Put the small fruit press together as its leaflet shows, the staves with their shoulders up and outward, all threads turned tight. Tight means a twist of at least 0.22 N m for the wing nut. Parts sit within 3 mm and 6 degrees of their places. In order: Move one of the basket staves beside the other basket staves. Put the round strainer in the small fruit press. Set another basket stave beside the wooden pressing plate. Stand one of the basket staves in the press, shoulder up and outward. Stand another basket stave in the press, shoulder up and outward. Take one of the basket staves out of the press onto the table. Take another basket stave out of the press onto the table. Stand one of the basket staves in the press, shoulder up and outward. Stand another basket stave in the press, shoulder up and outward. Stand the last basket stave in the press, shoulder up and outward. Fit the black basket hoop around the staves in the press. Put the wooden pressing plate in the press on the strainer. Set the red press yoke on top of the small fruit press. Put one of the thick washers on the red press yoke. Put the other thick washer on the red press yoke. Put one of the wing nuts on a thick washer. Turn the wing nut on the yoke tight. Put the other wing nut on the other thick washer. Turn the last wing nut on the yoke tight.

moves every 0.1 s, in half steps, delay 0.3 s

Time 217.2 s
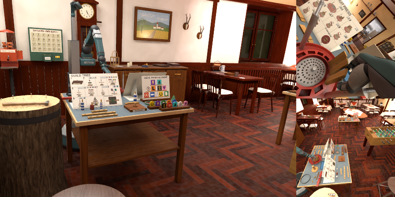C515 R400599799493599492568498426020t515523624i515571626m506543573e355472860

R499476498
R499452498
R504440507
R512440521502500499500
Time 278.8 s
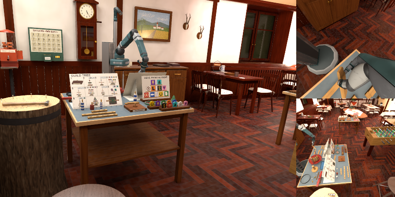C515 R473599874435575484560562550010t516529624i515564625m507545563e455471904

R464490464476560487500
R466490463478560486500t501516495i502484495
R465490461478560486500t501514496i502486496
R463490460479558484500t502516495i503484495
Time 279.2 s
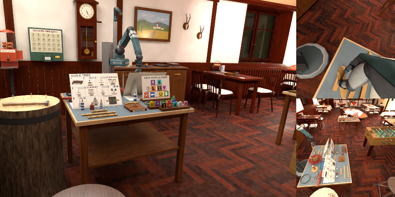C515 R465597867438578500578562507010t516529624i515564625m507545563e446465904

R461490461479558484500t501518495i503482494
R458490460478560482500t501516496i503484495
R455490462480560481500t502518495i503482494
R451492464479558479500t502519494i503481494
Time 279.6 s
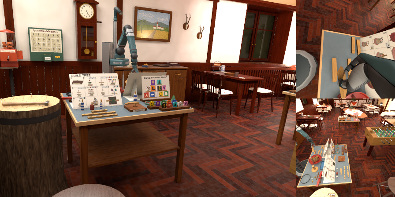C515 R458595859450586512577551462010t516529624i515565625m507545563e437462905

R452492466479558479500
R450490467478558478500i502481493
R447490468479556475500
R443492470479556475500
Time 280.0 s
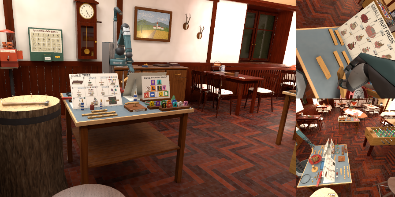C515 R450594851471594517557531424010t516529624i516565625m507545563e430459905

R441492471478554473500
R442492473475554472500
R441494476476554469500
R438494477476552469500
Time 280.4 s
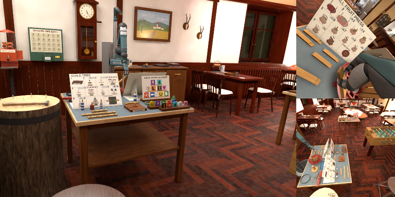C515 R440592844496599509524510403010t516529624i515564625m507545563e423458905

R436494478473550469500
R437496480473548469500
R437496482472546467500
R437496484470544466500
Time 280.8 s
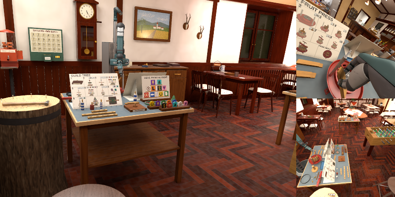C515 R429590838519598489484492402010t516529624i515564625m507545563e417459902

R436498487470542466500
R441500489473536469500
R452500493477528476500
R464498495482520482500
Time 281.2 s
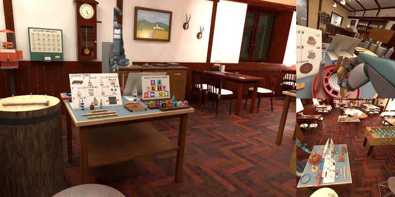C515 R417589833534585460449482416010t516529624i515564625m507545563e411465895

R476500496487514487500
R485500496492508493500t501516495i503484495
R490500498496504497500t500510497i502490497
R496500500499502498500t500508498i501492498
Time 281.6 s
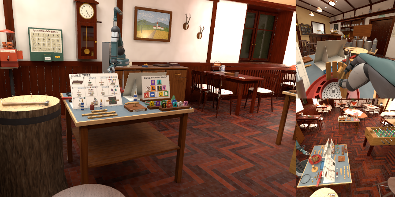C515 R408588830539571442430481431010t516529624i515564625m507545563e406471890

Ri501492498
hold
hold
R496512500
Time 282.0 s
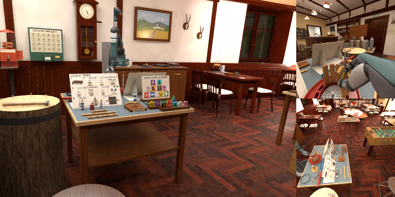C515 R407588830539568439428482433011t515529624i515565625m507545563e406471889

R491524500500502500500
R490528498
R490526498500502500500
R492522497
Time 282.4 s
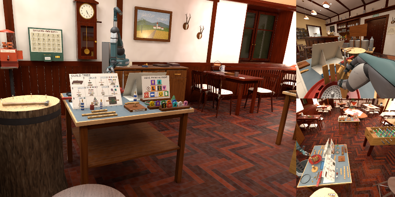C515 R406590830539569439428482433011t515529624i515565625m507545563e405474887

R494516496
R496508496
R499504498500500500500t500511497i501490497
R504502504t500509498i501492498
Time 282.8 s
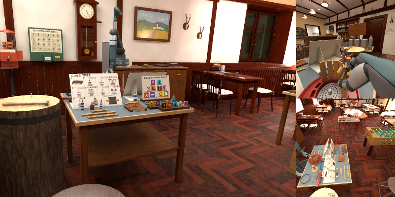C515 R404595829538568438427481434011t516529624i515565625m507545563e404478884

R508502507i501491498
R504504504
R503506501500500500500
R500506500
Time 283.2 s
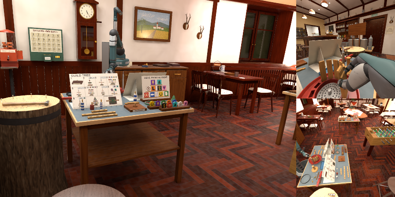C515 R405595829538568438427482434011t516529624i515564625m507545563e404479884

R500506500
R495504498506500499500
R490504498511502499500
R487504495515502499500
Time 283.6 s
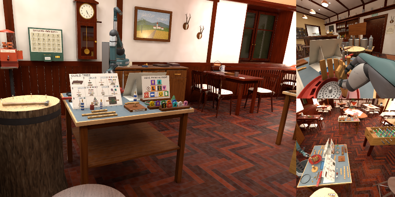C515 R405596830539568438427482434010t515529624i515565625m507545563e404480883

R488504493518502500500
R490502494515502499500
R492502497511500499500
R495502498
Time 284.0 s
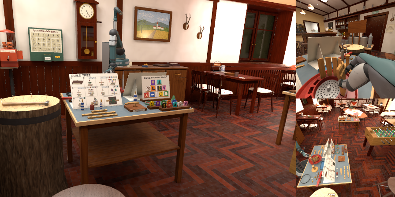C515 R403597829538573444426488434011t515529624i515565625m507545563e403476886

R496500497503500501500
hold
R500502500502500499500
R500502500t500507498
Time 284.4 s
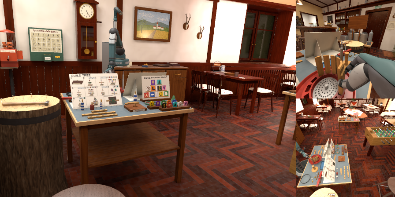C515 R402598828538577448426492433010t515529624i515564625m507545563e403474887

hold
Rt500508498
R500500500
hold
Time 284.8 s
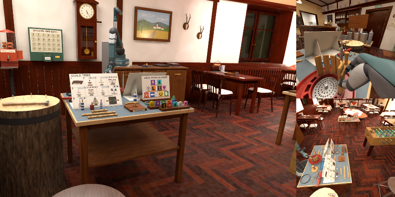C515 R401598828538577449426493433009t516530624i515564625m507545563e403474887

R500504500502500499500t500506499
R499508498504500498500t500505499i501494498
R499508498t500501500i500498500
Rt500499500i500501500
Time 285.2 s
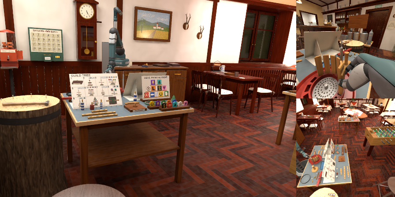C515 R401598828538577449426493433008t515531624i515563625m507545563e403474887

Rt500497500i500503500
Rt500496500i500504500
Rt500495500i500505500m500501503
Rm500498507
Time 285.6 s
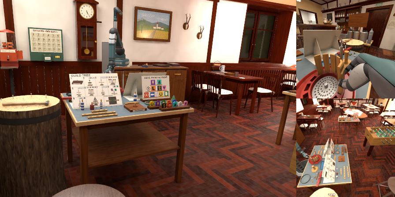C515 R401599828539578450426494433011t515528625i515565626m507545563e403475887

Rm500498508
Rm499499508
hold
Rm500500502
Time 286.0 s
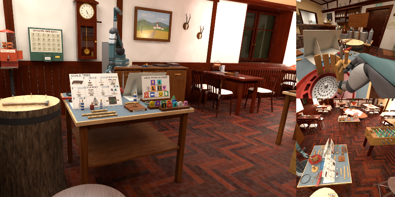C515 R401599828539578450426494433018t515524624i515570626m507544567e403475887

Rm500500501
Rm500500501
hold
hold
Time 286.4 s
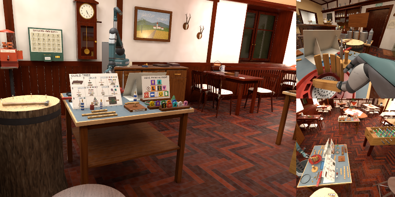C515 R401599828539578450426494433019t515523624i515571626m506543573e403475887

hold
hold
R499476503500500500500
R499450503
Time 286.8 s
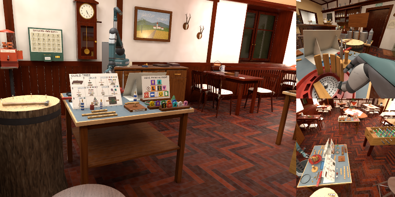C515 R401599828539578450426494433019t515523625i515571626m506543574e403475887

R511438499502494504500
R527438491504488507500
R546444484506480513500
R561450479508472516500
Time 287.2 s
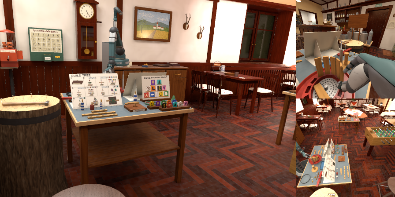C515 R401592828538578450426494433019t515523625i515571626m506543574e404467894

R571452476509470518500
R573452477508470516500
R574452479508468516500
R574456483508468516500
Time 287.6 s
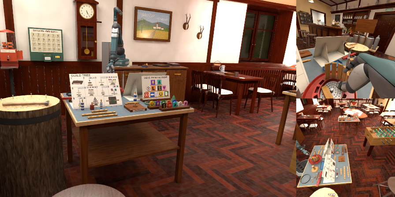C515 R412581825538584461439491421019t515523625i515571626m506543574e411458903

R573466486506468517500
R572476487504468518500
R568492489506470517500
R564508491506470517500
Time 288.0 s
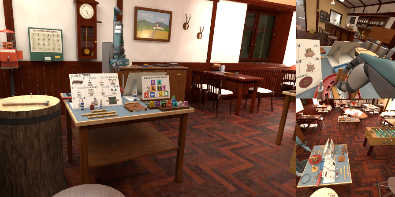C515 R427571822534590474460489409019t515523625i515571626m506543574e416454911

R560528490504470518500
R556546490503470521500
R549568491503470521500
R543586492503472521500
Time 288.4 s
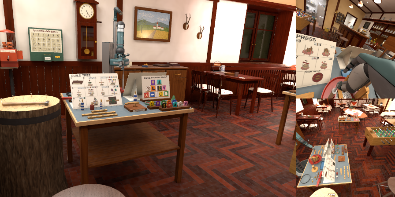C515 R440571820525595484483488402019t515523625i515571626m506543574e421455908

R540596491503472519500
R540596491503472519500
R539596494503472519500
R539598494503472519500
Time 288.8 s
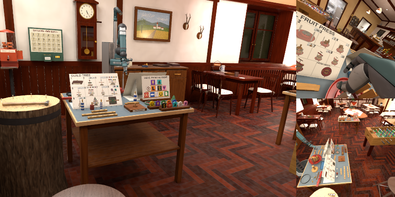C515 R449587819513599491508490401019t515523625i515571626m506543574e427466896

R539598494503470519500
R536592496502472517500
R530574497500478513500
R521550498500484509500
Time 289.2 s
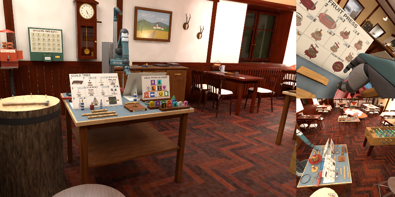C515 R457609817500600495530495405019t515523625i515571626m506543574e434481884

R513530500501490506500
R507518501500494504500
R504508500
R503504501
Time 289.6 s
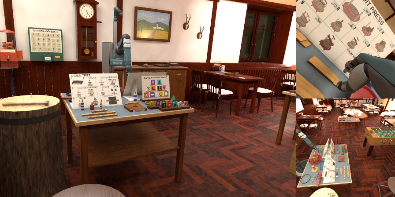C515 R462623817491599495544500410019t515523625i515571626m506543574e439491880

R503500501500500500500
hold
R500500500
hold
